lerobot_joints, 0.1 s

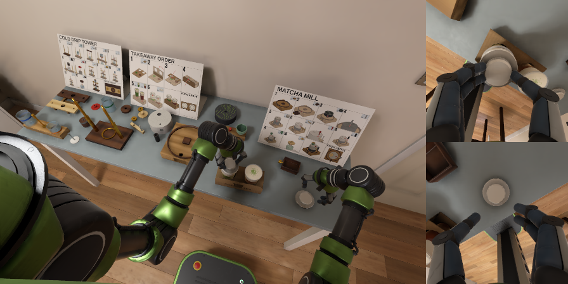R joints 16 3 104 38 -94 111, 497 -270 121, 0 0 -100, -50 -87 1, 58, tips 0 -38 146, 12 37 147, -12 37 146. L joints -12 5 107 29 -83 137, 508 73 156, -1 0 -100, 50 -86 0, 40, tips 0 31 144, 12 -26 146, -12 -26 146. Torso joints 696. Base. Camera 102 20 910, 53 16 -83, 29 -96 0
{"right_j1.pos": 16.0, "right_j2.pos": 2.7, "right_j3.pos": 103.7, "right_j4.pos": 38.4, "right_j5.pos": -93.9, "right_j6.pos": 111.0, "right_grip.pos": 46, "right_thumb_x.pos": 0.0, "right_thumb_y.pos": -38.1, "right_thumb_z.pos": 145.6, "right_index_x.pos": 11.5, "right_index_y.pos": 36.9, "right_index_z.pos": 146.7, "right_middle_x.pos": -11.5, "right_middle_y.pos": 36.7, "right_middle_z.pos": 146.4, "left_j1.pos": -12.4, "left_j2.pos": 4.8, "left_j3.pos": 107.2, "left_j4.pos": 28.6, "left_j5.pos": -83.4, "left_j6.pos": 136.8, "left_grip.pos": 32, "left_thumb_x.pos": 0.0, "left_thumb_y.pos": 31.2, "left_thumb_z.pos": 144.5, "left_index_x.pos": 11.5, "left_index_y.pos": -25.8, "left_index_z.pos": 145.7, "left_middle_x.pos": -11.5, "left_middle_y.pos": -25.5, "left_middle_z.pos": 146.0, "t1.pos": 696.1, "forward.pos": 0.0, "left.pos": 0.0, "turn_left.pos": 0.0}

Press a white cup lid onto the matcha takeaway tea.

{"right_j1.pos": 16.0, "right_j2.pos": 2.7, "right_j3.pos": 103.8, "right_j4.pos": 38.4, "right_j5.pos": -93.9, "right_j6.pos": 111.0, "right_grip.pos": 46, "right_thumb_x.pos": 0.0, "right_thumb_y.pos": -38.1, "right_thumb_z.pos": 145.8, "right_index_x.pos": 11.5, "right_index_y.pos": 37.2, "right_index_z.pos": 146.7, "right_middle_x.pos": -11.5, "right_middle_y.pos": 36.6, "right_middle_z.pos": 146.5, "left_j1.pos": -11.9, "left_j2.pos": 4.5, "left_j3.pos": 104.4, "left_j4.pos": 29.0, "left_j5.pos": -80.8, "left_j6.pos": 134.8, "left_grip.pos": 21, "left_thumb_x.pos": 0.0, "left_thumb_y.pos": 19.2, "left_thumb_z.pos": 141.8, "left_index_x.pos": 11.5, "left_index_y.pos": -16.9, "left_index_z.pos": 143.3, "left_middle_x.pos": -11.5, "left_middle_y.pos": -16.3, "left_middle_z.pos": 143.5, "t1.pos": 696.2, "forward.pos": -0.2, "left.pos": -0.2, "turn_left.pos": 0.0}
